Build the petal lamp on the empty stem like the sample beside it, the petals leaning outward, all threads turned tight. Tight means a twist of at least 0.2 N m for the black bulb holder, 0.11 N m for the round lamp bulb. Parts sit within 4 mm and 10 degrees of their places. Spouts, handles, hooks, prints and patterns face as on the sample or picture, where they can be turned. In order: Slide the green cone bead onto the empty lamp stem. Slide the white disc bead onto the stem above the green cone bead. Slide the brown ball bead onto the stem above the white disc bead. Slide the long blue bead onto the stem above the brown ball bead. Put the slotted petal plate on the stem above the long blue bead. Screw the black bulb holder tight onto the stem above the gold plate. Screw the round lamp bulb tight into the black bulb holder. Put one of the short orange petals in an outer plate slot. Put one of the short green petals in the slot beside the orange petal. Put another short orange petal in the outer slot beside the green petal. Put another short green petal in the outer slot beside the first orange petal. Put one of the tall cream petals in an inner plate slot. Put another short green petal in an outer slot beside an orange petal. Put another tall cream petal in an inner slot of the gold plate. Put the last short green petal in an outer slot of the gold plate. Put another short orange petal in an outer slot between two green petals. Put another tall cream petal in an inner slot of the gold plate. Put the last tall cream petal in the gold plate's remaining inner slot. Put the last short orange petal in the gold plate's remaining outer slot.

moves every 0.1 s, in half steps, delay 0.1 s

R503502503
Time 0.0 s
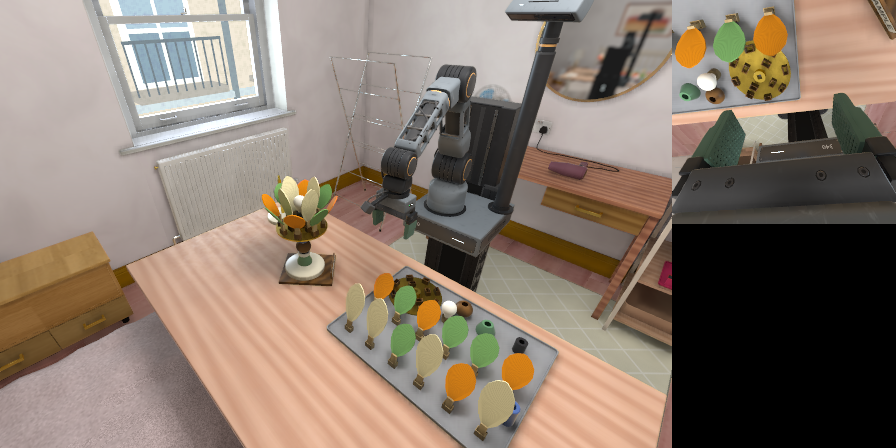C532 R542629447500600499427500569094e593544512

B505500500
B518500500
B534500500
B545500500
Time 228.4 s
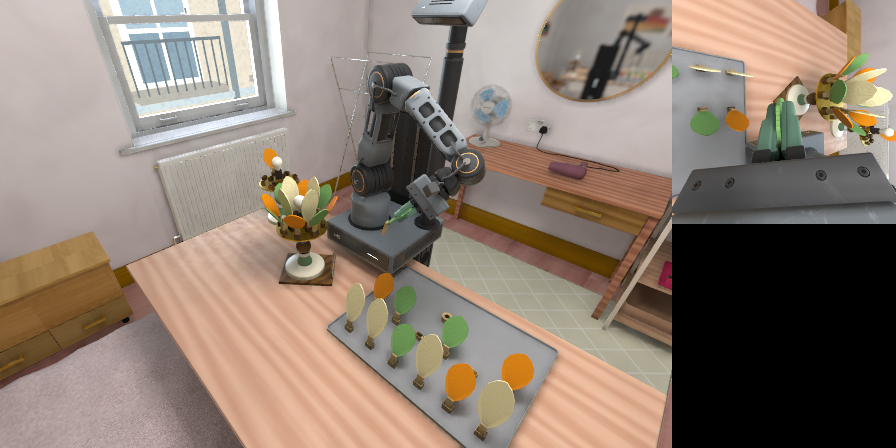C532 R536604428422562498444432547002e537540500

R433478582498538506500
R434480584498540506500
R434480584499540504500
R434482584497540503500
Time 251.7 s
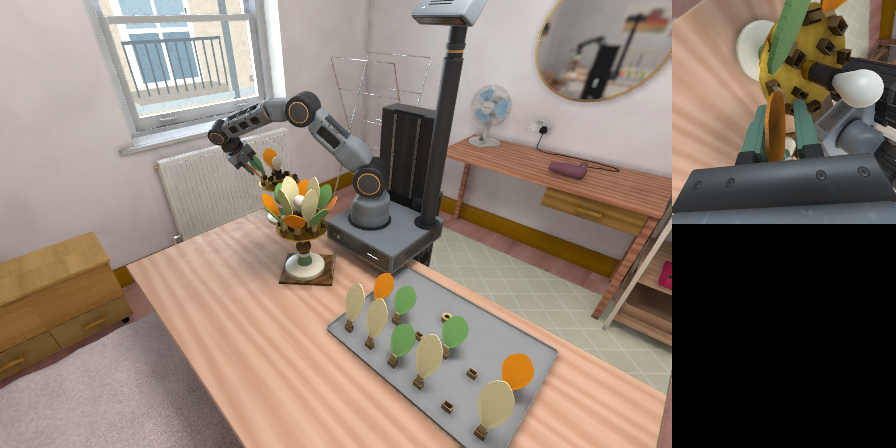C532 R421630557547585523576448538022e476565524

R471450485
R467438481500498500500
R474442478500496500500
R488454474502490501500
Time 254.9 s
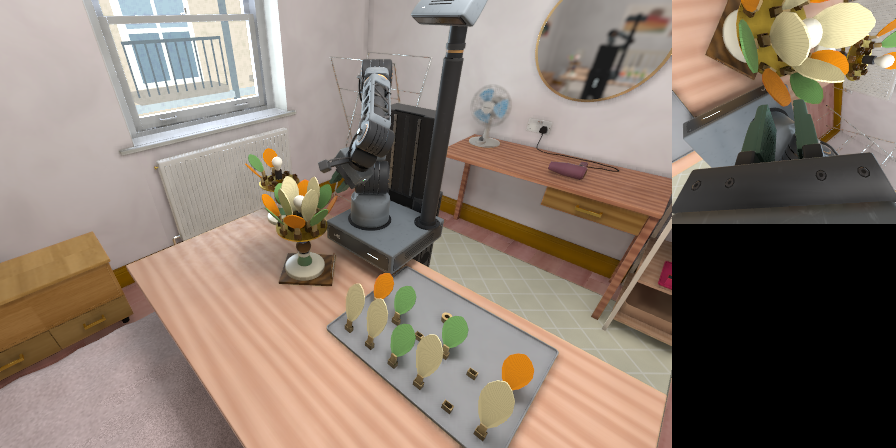C532 R507605461452580535442441555022e532541525

R581530438500462500500
R581532438500464500500
R580532440500464500500
R578534440503462499500
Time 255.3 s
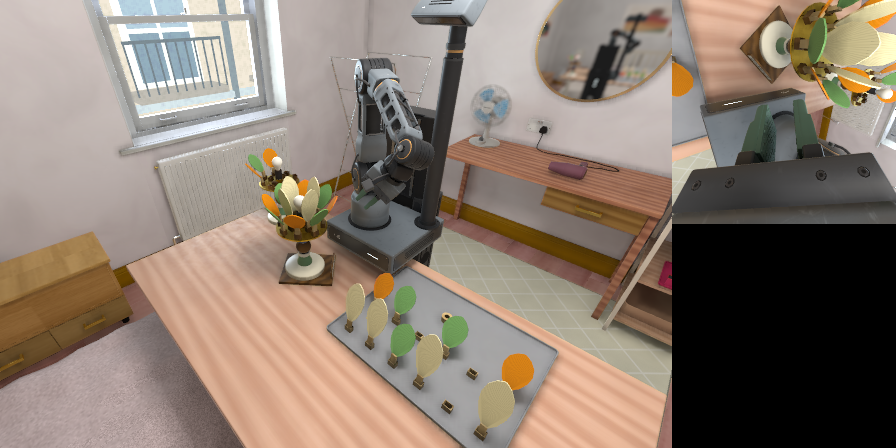C532 R525611448443579521429439536022e531539513

R578538440503462499500
R576540441500462500500
R573544442500462500500
R573546442502462501500
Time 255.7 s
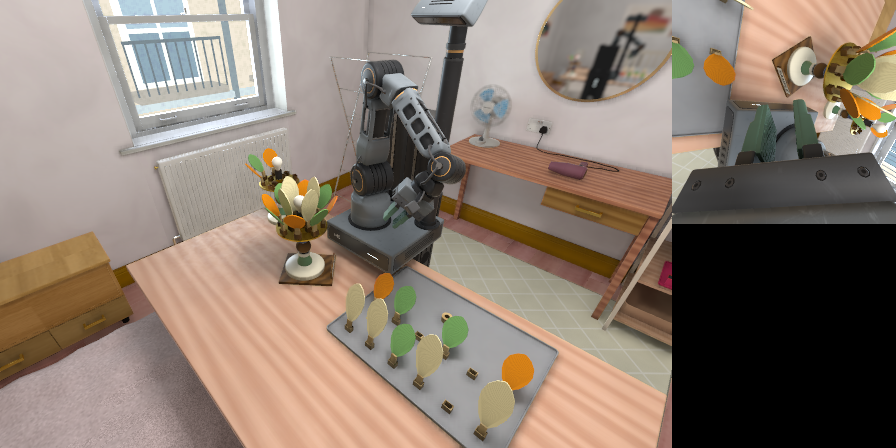C532 R542620436438579504422438513022e537540500

R571548441502462501500
R569552442503462499500
R568556444501462498500
R566558444500462500500
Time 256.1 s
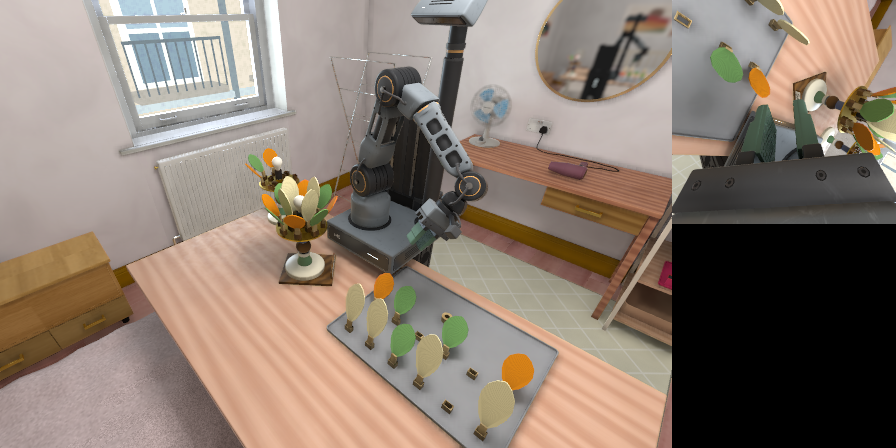C532 R557631424439578488422438490022e547544488

R565560445502462501500
R563562445503460499500
R563562445503460499500
R563562447502462501500
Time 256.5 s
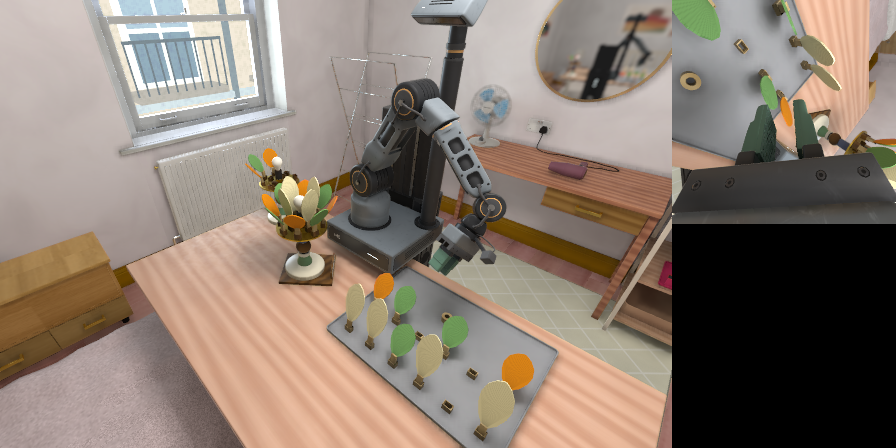C532 R571643413444578472429438466022e557550478

R565562447500462500500
R560560448501464498500
R547554456501470498500
R531546463500478500500
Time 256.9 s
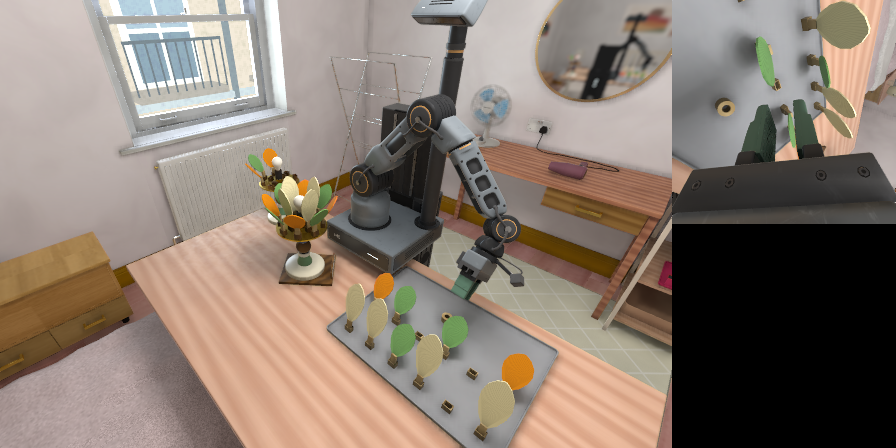C532 R583656403453578459441438449022e566559470

R511536472500488500500
R494528481
R491516490
hold
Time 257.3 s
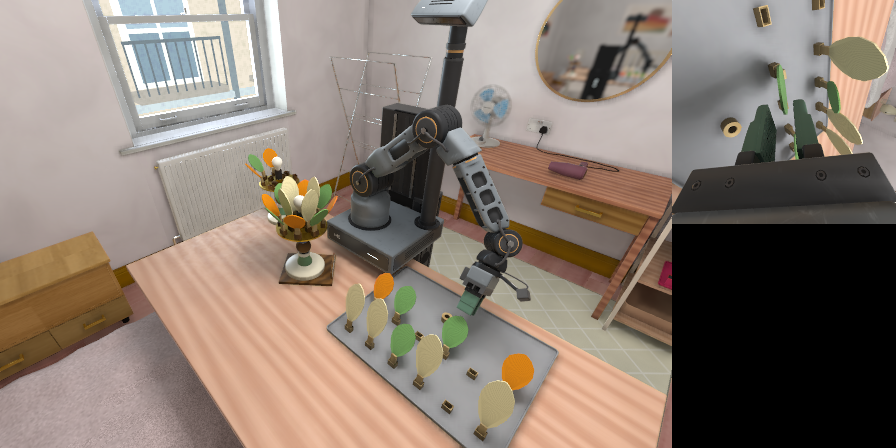C532 R584662398455578457444438446022e568563466

hold
R493508495
R489520489
R483532483
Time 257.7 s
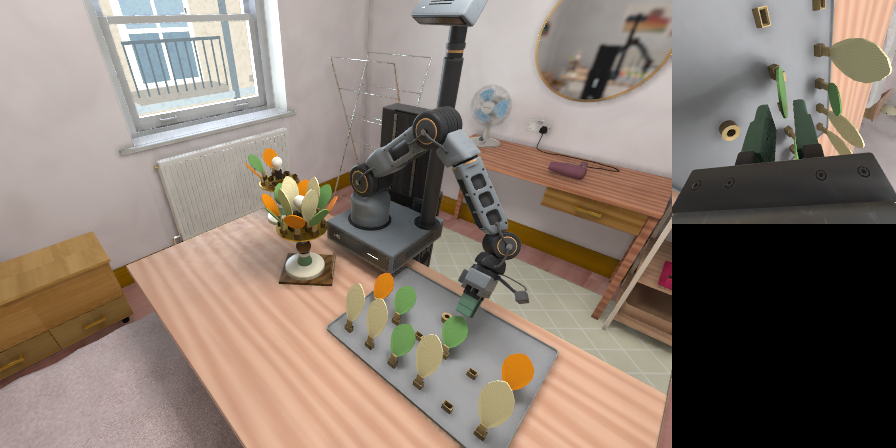C532 R583664397455578457443438446022e568564465

R480536480498500499500
R479536482
R480534484500500500494
R486526486
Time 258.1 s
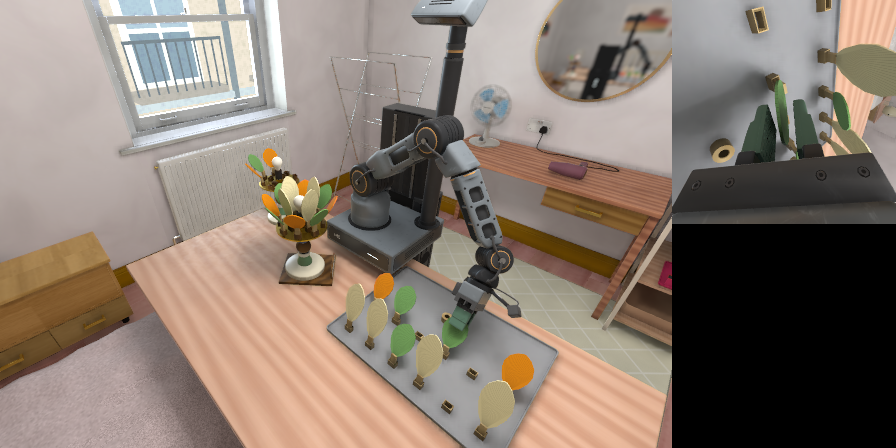C532 R578672393455578457443438446022e568569460

R489516489
R495508496
hold
R500500500500500500494
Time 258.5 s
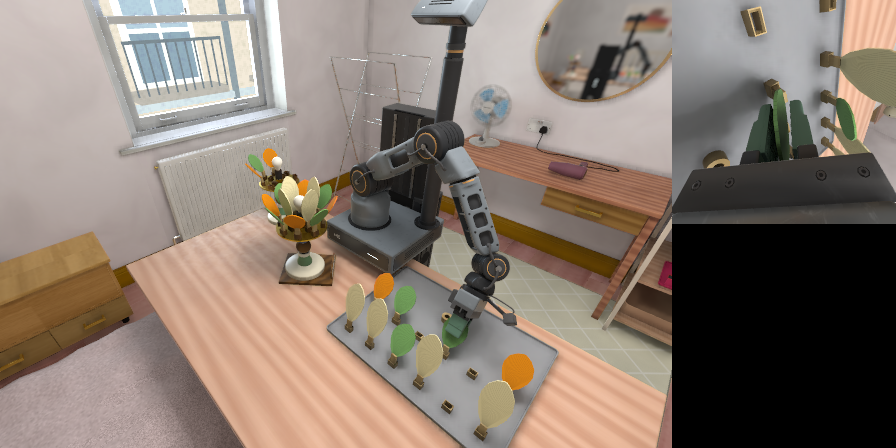C532 R577674392455578457443438446016e568570458

hold
R500498500500500500497
hold
R500500500500500500497
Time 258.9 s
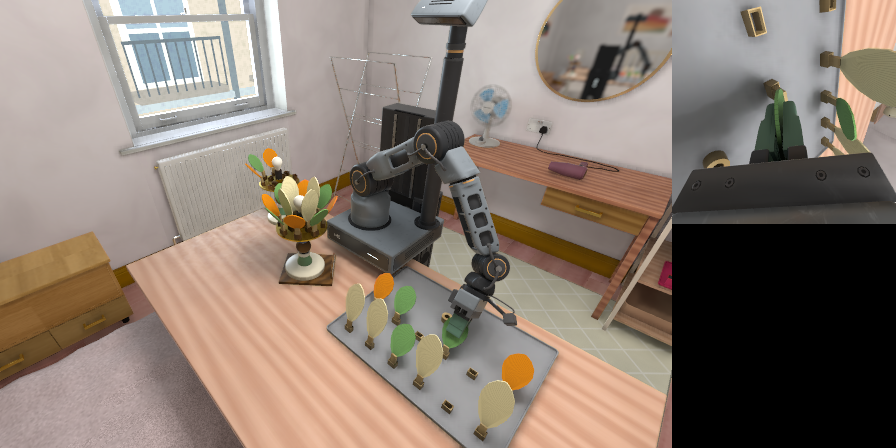C532 R577674392455578457443438446004e568570458

hold
hold
R498492499
R500482500
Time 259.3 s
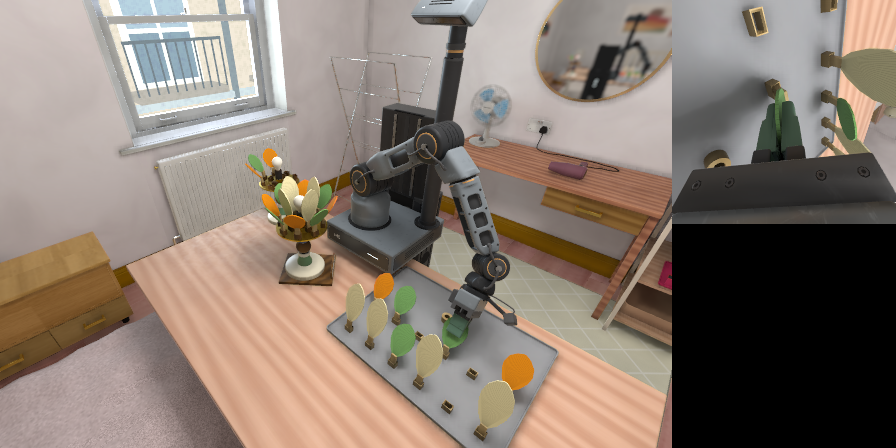C532 R577674392456579457443438446002e568570458

R500468500498500499504
R499460502
R497458507497506501500
R492458510497514501500
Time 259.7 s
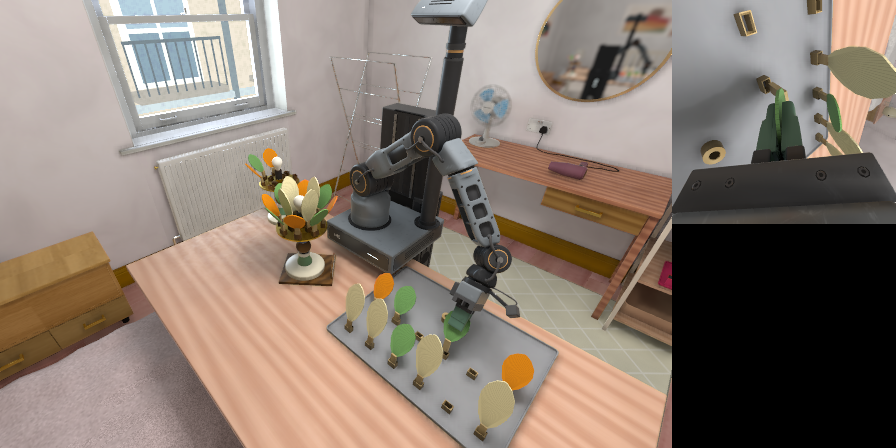C532 R577666392455578457442437448002e566565462

R484462515494524500500
R475464521491532501500
R474466522490536503500
R476466523489538500500
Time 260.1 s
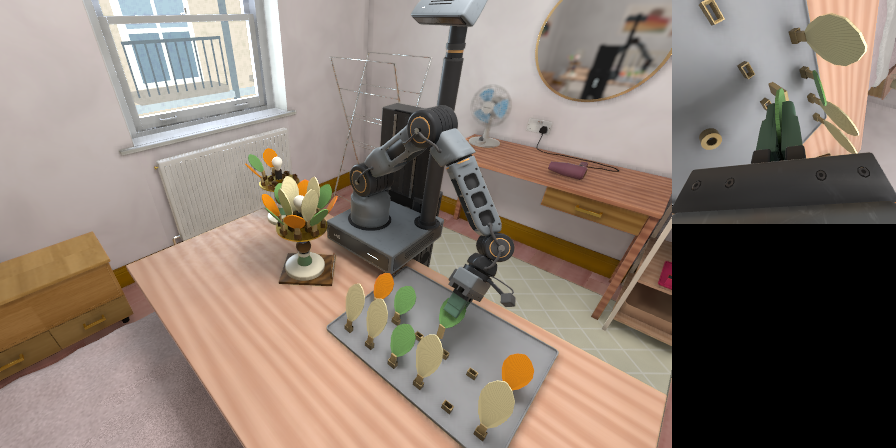C532 R572658396446575463433435465002e564561465

R474466522489536500500
R474466524491536501500
R474466524491538501500
R476468525489538502500
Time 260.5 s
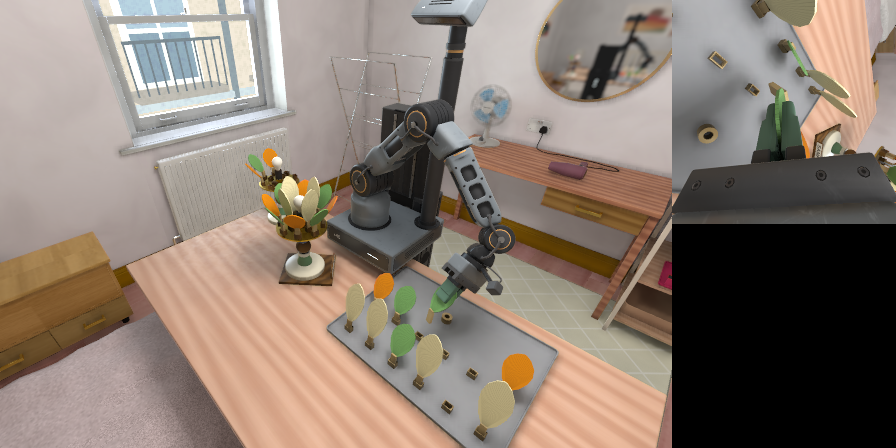C532 R567650402437573474426433490002e561558467

R476468525489536502500
R476466525491536501500
R476466523491536501500
R476466523489536500500
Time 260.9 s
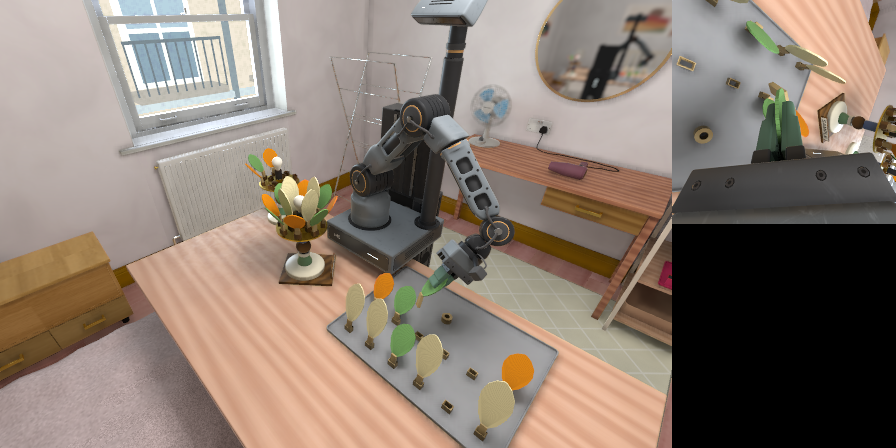C532 R562643407431571487428433516002e559556469

R476468525489538500500
R476466525491538501500
R478466524491536501500
R478466524489536500500
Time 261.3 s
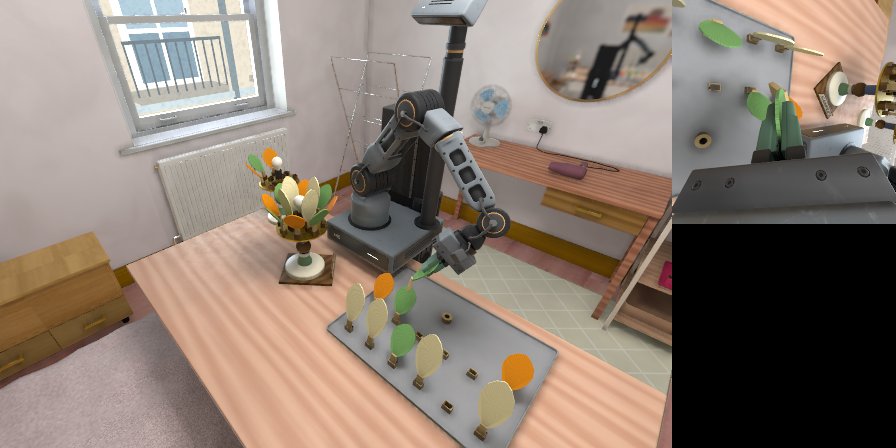C532 R557636412429571501436435541002e555553472

R478468526489536502500
R478468524490536503500
R478468524491536501500
R478468524489536500500
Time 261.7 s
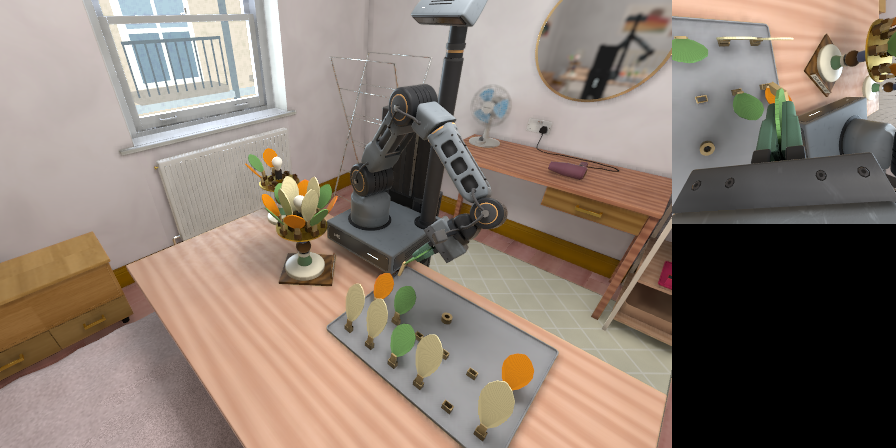C532 R552628418431571515450439561002e551550474

R478468526489536500500
R478466526491538501500
R478468526491538501500
R477468528491536501500
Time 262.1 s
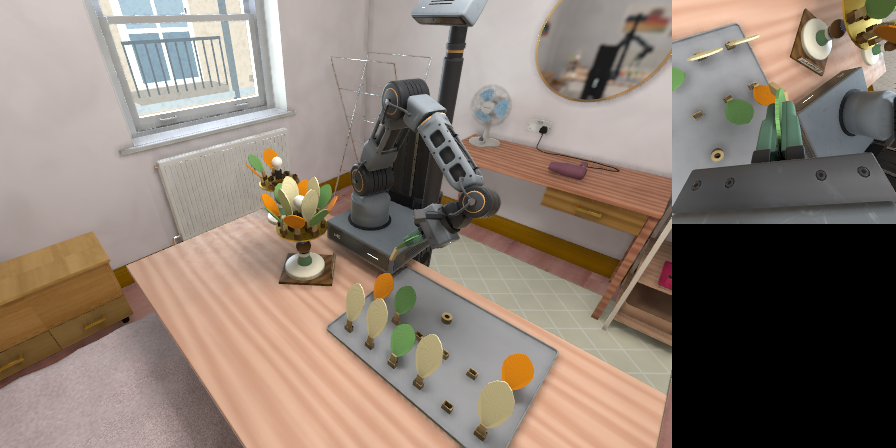C532 R547621423437572528470444577002e546547478

R477468528489536500500
R477468528489536500500
R477468528491536501500
R476468530491536501500
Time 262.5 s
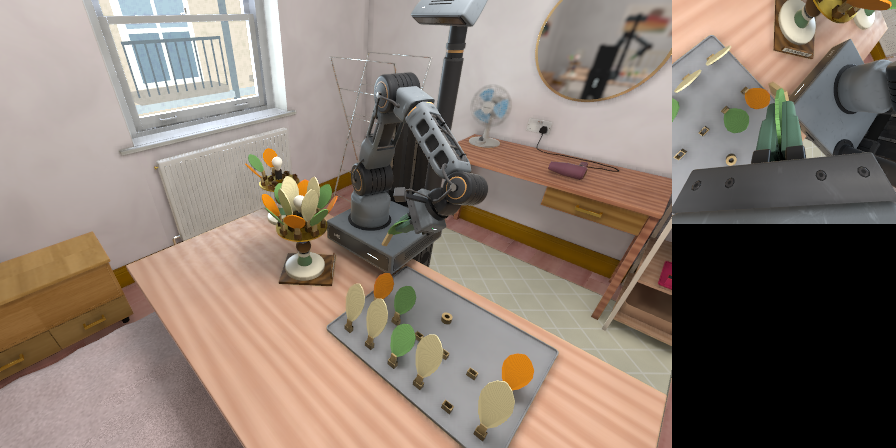C532 R542614430446575539493450587002e541544484

R476468530491536501500
R474468531491536501500
R473470533491536501500
R473470533489536500500
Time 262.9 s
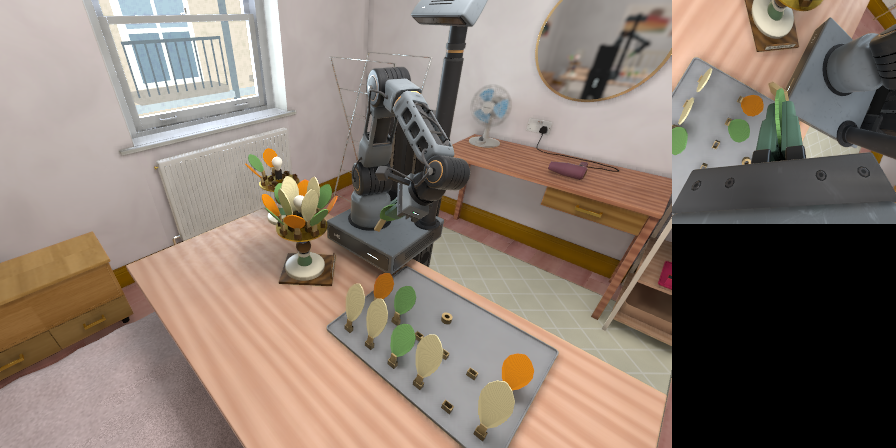C532 R536608436458578546518457588002e537542491

R473468533489536500500
R472468534491536501500
R470470536491536501500
R469470537491536501500
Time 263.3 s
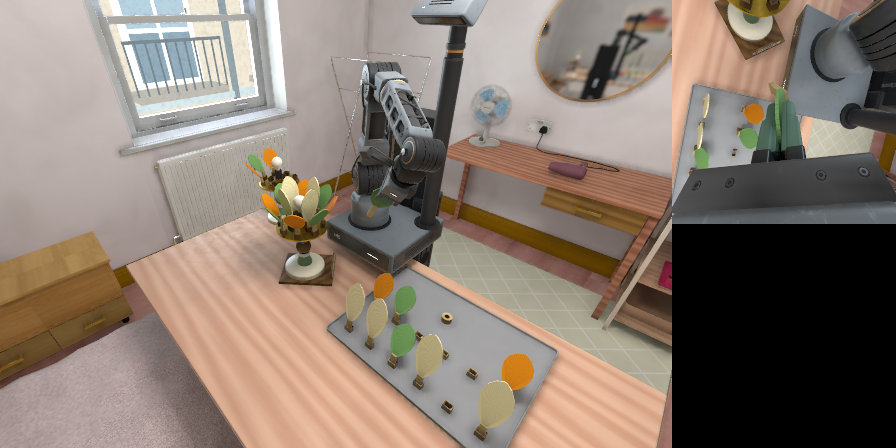C532 R530601444471582550542464583002e533540500

R466468539490536503500
R466468539490536503500
R463470542491534501500
R462470545491534501500
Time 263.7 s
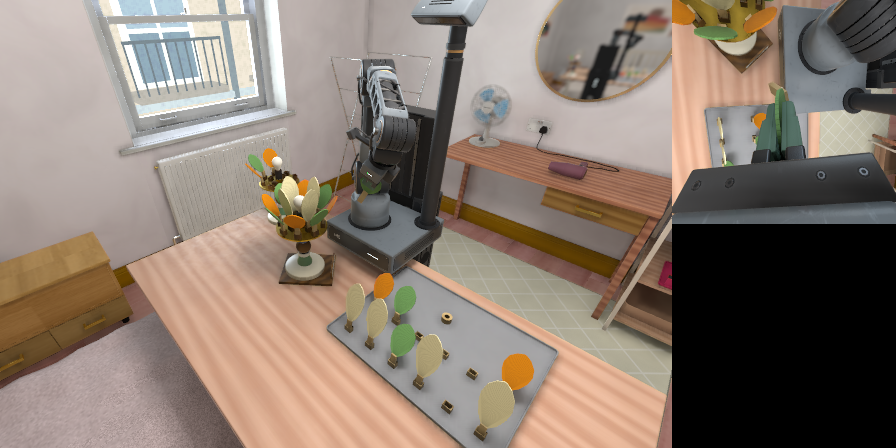C532 R522594453484585550563470571002e532539512

R458470548491536501500
R455470552491536501500
R449470556491534501500
R446472563493534502500
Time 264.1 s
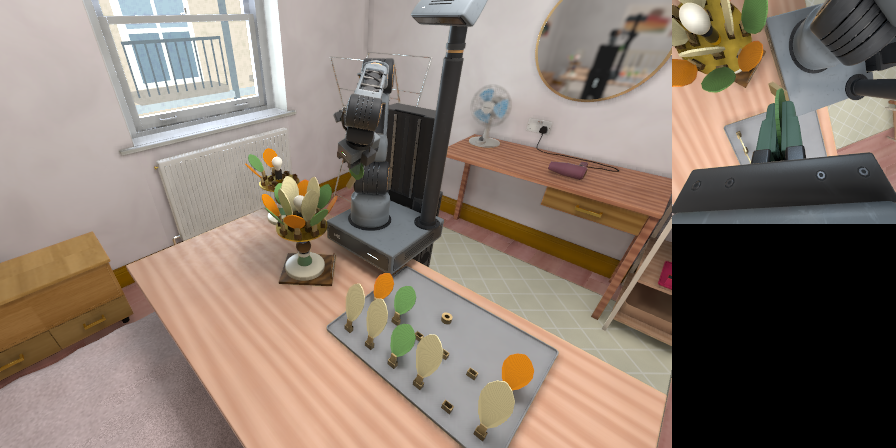C532 R512587464497589546581475553002e536540523

R442474568493536502500
R442476570491534501500
R444482571491534501500
R447488572493536502500
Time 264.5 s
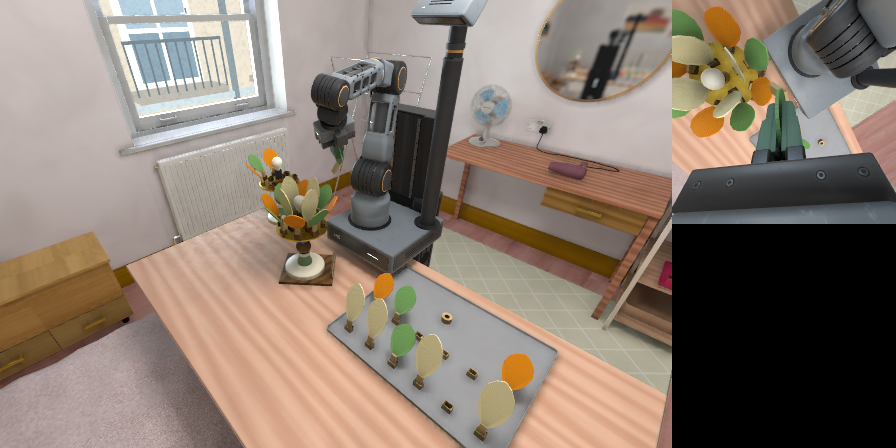C532 R500582480509592539592478531002e546543528

R451494569493536502500
R453498568493534502500
R456500567493534502500
R459504564491536501500
